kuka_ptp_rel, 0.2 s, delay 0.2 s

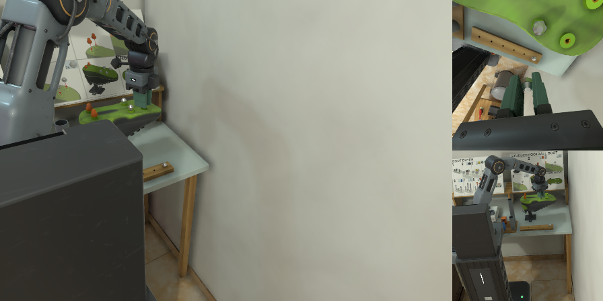R joints 56 25 96 0 59 -87, 326 -391 254, -1 0 -100, 52 -85 -1, 16. Torso joints 555. Base. Camera -442 12 689, 57 -60 -57, -65 -75 14

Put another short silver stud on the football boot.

PTP_REL {A1 -0.99, A2 3.21, A3 -4.93, A4 -0.23, A5 1.62, A6 -19.62}
GRIP(6.1)
